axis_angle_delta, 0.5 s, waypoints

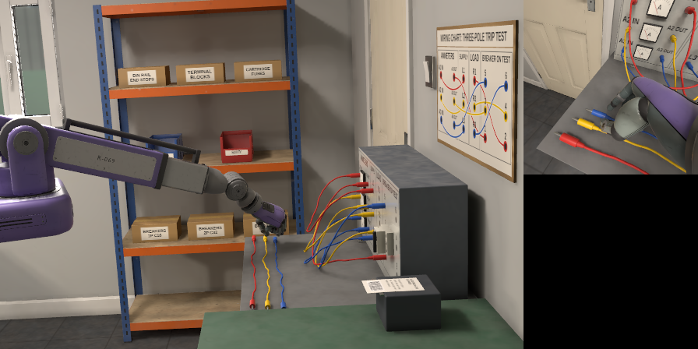R 735 138 836, 13 48 -87, 95 -32 -4, 5, tips 15 31 122, 16 64 122, 6 36 87, -8 31 78, -18 32 71. Base. Camera 26 -1797 1391, 33 93 -18, 94 -34 -5

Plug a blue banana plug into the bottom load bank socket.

position: 1.0 1.0 -2.3; rotation: 0.97 0.23 -0.07 0.2; gripper: 0.3; thumb: 0.0 0.2 0.0; index: -0.1 0.0 0.0; middle: 0.0 0.0 -0.1; ring: 0.0 0.1 -0.1; little: 0.1 0.0 0.0
base: 0.0 0.0 0.0
